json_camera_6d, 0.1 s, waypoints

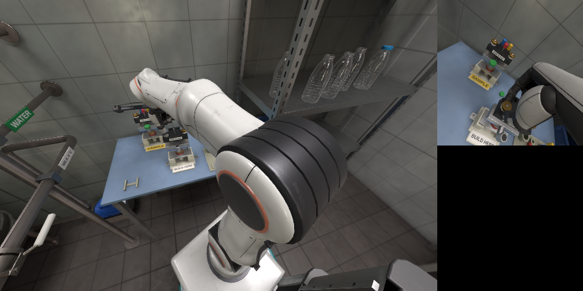R -254 -65 684, 0 71 70, -31 -67 68, 9, tips 16 46 176, 27 87 178, 9 64 99, -14 59 89, -31 58 80. Base. Camera 1461, 0 -71 -70
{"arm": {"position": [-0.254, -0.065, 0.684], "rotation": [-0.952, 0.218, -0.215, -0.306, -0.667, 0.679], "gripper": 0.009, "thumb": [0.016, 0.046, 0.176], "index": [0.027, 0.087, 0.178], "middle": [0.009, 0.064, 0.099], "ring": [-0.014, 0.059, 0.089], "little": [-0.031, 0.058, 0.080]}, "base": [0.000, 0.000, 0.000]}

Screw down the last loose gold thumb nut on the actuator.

{"arm": {"position": [-0.254, -0.066, 0.683], "rotation": [-0.952, 0.217, -0.214, -0.305, -0.667, 0.679], "gripper": 0.000, "thumb": [0.022, 0.043, 0.176], "index": [0.022, 0.090, 0.178], "middle": [0.009, 0.064, 0.099], "ring": [-0.014, 0.059, 0.089], "little": [-0.030, 0.058, 0.081]}, "base": [0.000, 0.000, 0.000]}
